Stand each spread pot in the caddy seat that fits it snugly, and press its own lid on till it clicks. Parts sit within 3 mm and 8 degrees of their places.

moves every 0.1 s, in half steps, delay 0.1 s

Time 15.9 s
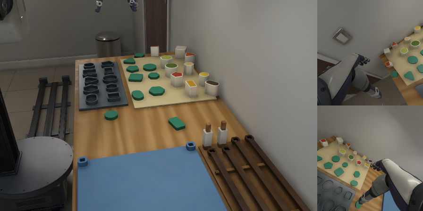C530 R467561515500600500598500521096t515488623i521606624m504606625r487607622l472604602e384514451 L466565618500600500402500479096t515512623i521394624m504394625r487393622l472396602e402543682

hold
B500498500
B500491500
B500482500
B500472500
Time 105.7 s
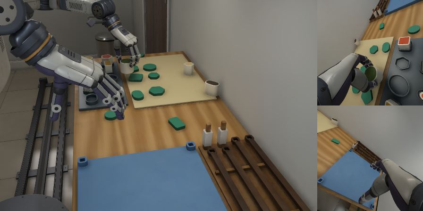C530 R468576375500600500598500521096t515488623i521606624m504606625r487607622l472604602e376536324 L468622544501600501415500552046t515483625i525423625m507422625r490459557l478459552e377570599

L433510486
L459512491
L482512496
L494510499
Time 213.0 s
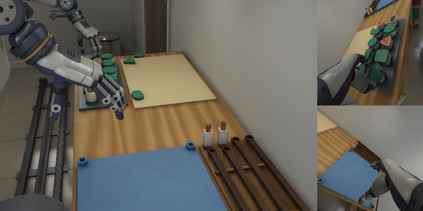C530 R468576375500600500598500521096t515488623i521606624m504606625r487607622l472604602e376536324 L428623575500600500416500555062t515491624i524414626m506415625r490459564l479461559e329557594

L605490535500508500500r500501501
L616510539500510500500r500501501
L612524538500508500500
L605540535502508500500
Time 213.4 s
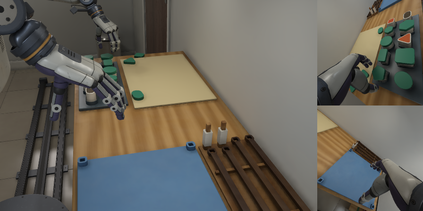C530 R468576375500600500598500521096t515488623i521606624m504606625r487607622l472604602e376536324 L452622583500600499420500560064t515493624i524414626m506414625r490460566l478461560e354561600

L597550533502506498500e608518501
L578548527502506498500
L557540520
L534528511
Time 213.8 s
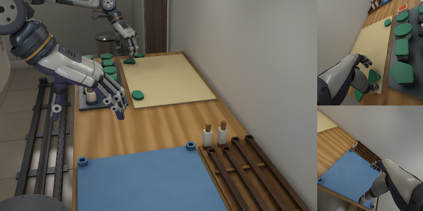C530 R468576375500600500598500521096t515488623i521606624m504606625r487607622l472604602e376536324 L467630588500600500422500563064t515493624i524414626m506414625r490460566l478461560e369564600

L519518506
L509506504
hold
L500500500500502500500
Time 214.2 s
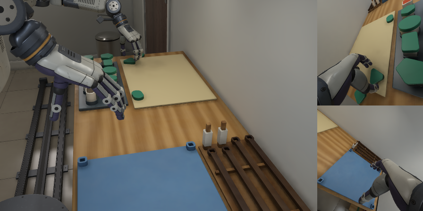C530 R468576375500600500598500521096t515488623i521606624m504606625r487607622l472604602e376536324 L471633590500600500422500563064t515493624i524414626m506414625r490460566l478461560e375566599

hold
hold
hold
L500508500
L498514500
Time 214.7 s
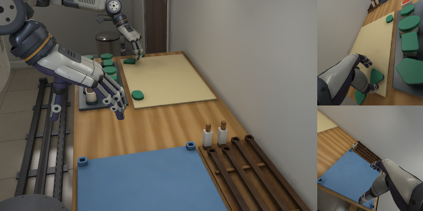C530 R468576375500600500598500521096t515488623i521606624m504606625r487607622l472604602e376536324 L471633590500600500423500564064t515493624i524414626m506414625r490460566l478461560e375566599

L498522500
L498524500t500495500i500504500m500504500
L498518500
L500512500i500504500
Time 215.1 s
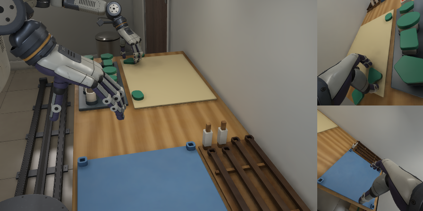C530 R468576375500600500598500521096t515488623i521606624m504606625r487607622l472604602e376536324 L470637589500600500423500564060t515491624i524416626m506416625r490460566l478461560e376568599

Lt500496500i500501500
L500502500t500490499i499504499m500504499r500500498l501500498
Lt500498500i500501500m500502500r500500499l501500500
Lt500503500m501500500r500500501
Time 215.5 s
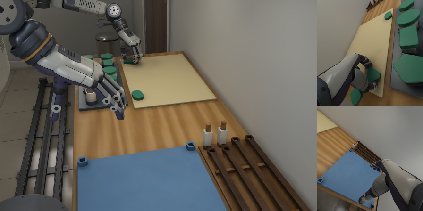C530 R468576375500600500598500521096t515488623i521606624m504606625r487607622l472604602e376536324 L470638589500600500423500564051t515485624i524419625m506419625r490460566l479461559e376568599

Lr500500501l500500501
Lm500499500
Lt500501500
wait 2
Lt500494500i500505500m500505500
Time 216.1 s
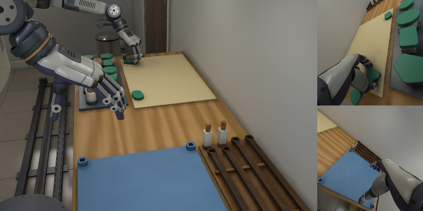C530 R468576375500600500598500521096t515488623i521606624m504606625r487607622l472604602e376536324 L470638589500600500423500564054t515488624i524419626m506419625r490460566l479461560e376568599

hold
Li500505500
Lt500501500i500506500
Lt500499500i500501500m500501500
Lt501483497i499507498m500507498r500500499l500500499
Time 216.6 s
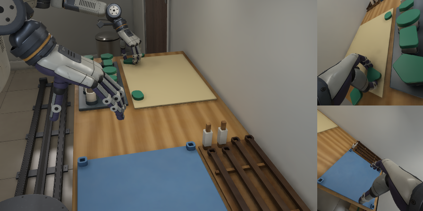C530 R468576375500600500598500521096t515488623i521606624m504606625r487607622l472604602e376536324 L470638589500600500423500564046t515484624i524424626m506423625r490460566l479461560e376568599

Lt503466492i498514497m500514496r500500497l501500497
Lt504458486i498520495m499519494
L500494500i498521495r500500497l501499497
L500482500t504460485i497523494m500522493r500500497l501500497
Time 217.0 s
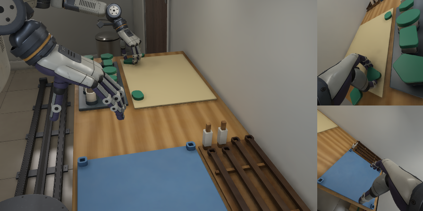C530 R468576375500600500598500521096t515488623i521606624m504606625r487607622l472604602e376536324 L470638589500600500423500564041t515480624i524424625m505425625r490460563l479461557e376568599

L498458498l500500498
L497432495i497523494r500500497l500500498
L491422486500506500500
L480430471500520500500r500499497l500499498
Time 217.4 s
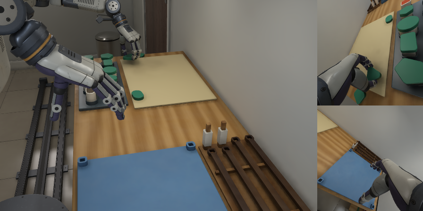C530 R468576375500600500598500521096t515488623i521606624m504606625r487607622l472604602e376536324 L470629589500600500423500564040t516480624i525425625m506425625r490460560l479461554e373565600

L469452454500530500500
L461476445500536500500
L458494440500538502500r500499498l500499499
L458502440500540502500e496496501
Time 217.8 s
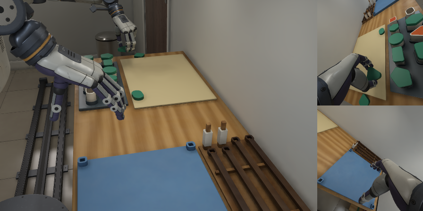C530 R468576375500600500598500521096t515488623i521606624m504606625r487607622l472604602e376536324 L465620581501600501435500576040t516480624i525425625m506425625r490459558l479460552e370563600

L458502438498540502500e496494501
L458500438498540500500t503459484r499499499l500499499
L456500439500540500500
L458500440500538502500
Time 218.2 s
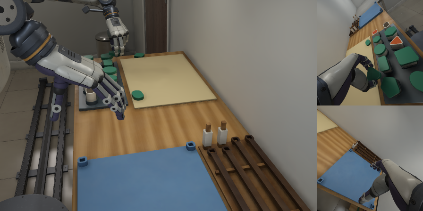C530 R468576375500600500598500521096t515488623i521606624m504606625r487607622l472604602e376536324 L455621567501600500462500592040t515480624i525425625m506425625r490458556l478458551e369563600

L458500440500538502500
L458500438498540502500
L458500438498540500500
L458500438500540502500
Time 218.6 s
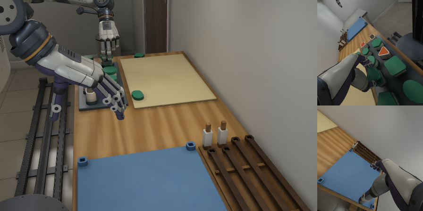C530 R468576375500600500598500521096t515488623i521606624m504606625r487607622l472604602e376536324 L448621557500600500484500599040t515480624i525425625m506425625r490458556l478458551e369563600

L458500440500538502500
L456502437500540502500
L459502444500536500500
L467502452500532500500
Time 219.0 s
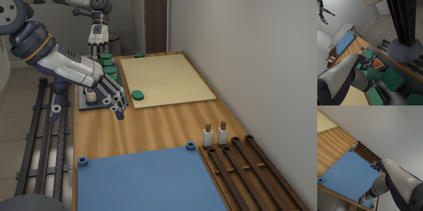C530 R468576375500600500598500521096t515488623i521606624m504606625r487607622l472604602e376536324 L439621544500600500511500599040t515480624i525425625m506425625r490458556l478458551e372564600

L476504466500524500500t505460484i496523494r500499500e521496496
L485510476500516502500
L491514486
L495514493
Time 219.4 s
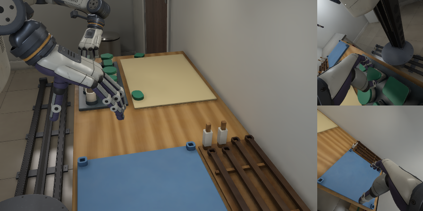C530 R468576375500600500598500521096t515488623i521606624m504606625r487607622l472604602e376536324 L434622537500600501529499596040t515480624i524425625m506425625r490457556l478458551e376564599

L498512498498500500500
hold
hold
hold
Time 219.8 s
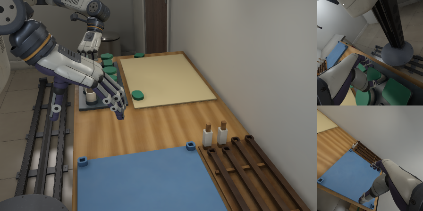C530 R468576375500600500598500521096t515488623i521606624m504606625r487607622l472604602e376536324 L433624536500600500530500595040t515480624i524425625m506425625r490457556l478458551e376565599

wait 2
L500502500
L498506500
L498510500500502498500
L500512500
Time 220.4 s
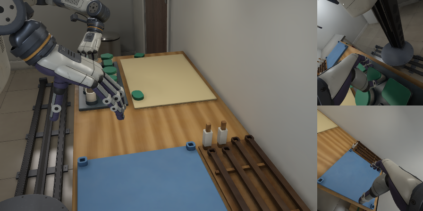C530 R468576375500600500598500521096t515488623i521606624m504606625r487607622l472604602e376536324 L433625536500600500530500595040t515480624i524425625m506425625r490457556l478458551e376565599

L500514500
L500514500
L500514500
L500514500
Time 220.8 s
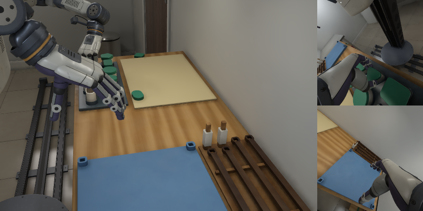C530 R468576375500600500598500521096t515488623i521606624m504606625r487607622l472604602e376536324 L433627536501600500530500595040t515480624i524425625m506425625r490457556l478458551e376565599

L500514500
L500518502
L500520502
L500520502
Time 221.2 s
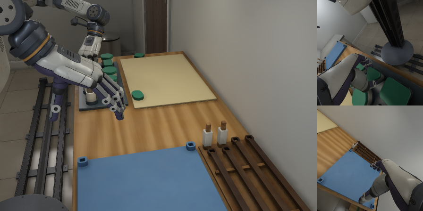C530 R468576375500600500598500521096t515488623i521606624m504606625r487607622l472604602e376536324 L433628536501600500531500595040t515481624i524425625m506426625r490457556l478458551e376566599

L500522502
hold
L500520502502500502500
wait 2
L500512502
